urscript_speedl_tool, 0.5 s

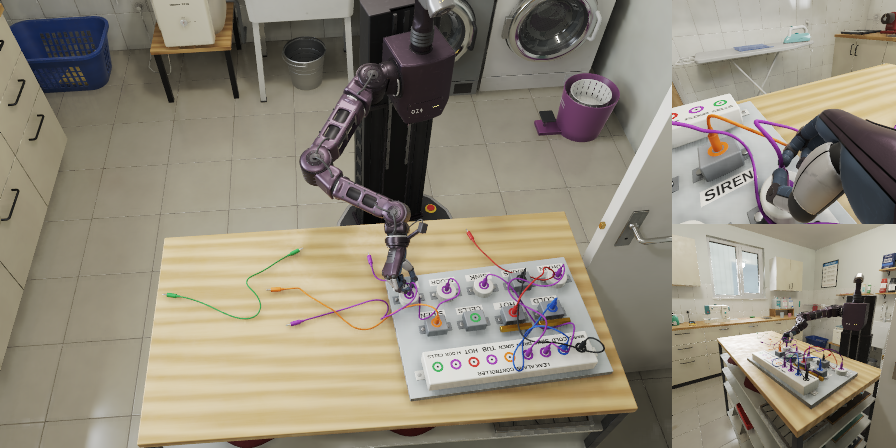R 156 1358 826, 51 72 -48, -67 -3 -75, 0, tips 15 29 91, 16 45 92, 6 37 57, -8 34 51, -17 33 46. Base. Camera 1427, -2 79 61, 100 3 0

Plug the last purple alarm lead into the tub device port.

speedl(in_tool([-0.019, -0.002, 0.018, 0.00, 0.00, 0.00]), a=5)
rq_move(255)
set_thumb([0.000, 0.000, 0.000])
set_index([0.000, 0.000, 0.000])
set_middle([0.000, 0.000, -0.006])
set_ring([0.000, 0.001, -0.006])
set_little([0.000, 0.000, -0.002])
set_base([0.000, 0.000, 0.000])
